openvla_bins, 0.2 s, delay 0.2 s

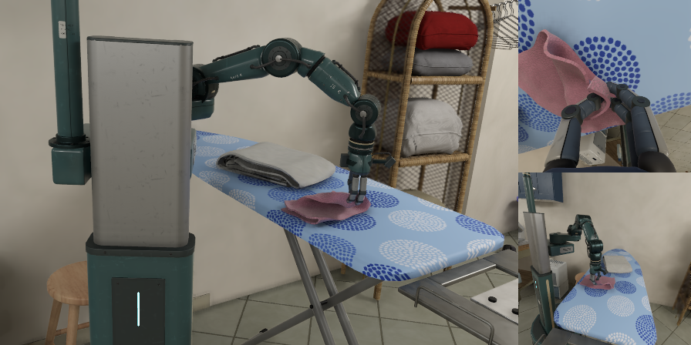R 234 65 1309, -6 93 36, 11 37 -92, 0, tips 0 -3 122, 10 7 123, -10 0 122. Camera 1385, 6 -96 -29

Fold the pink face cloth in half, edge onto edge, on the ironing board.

128 128 128 128 128 128 0 128 128 128 128 128 128 128 128 128
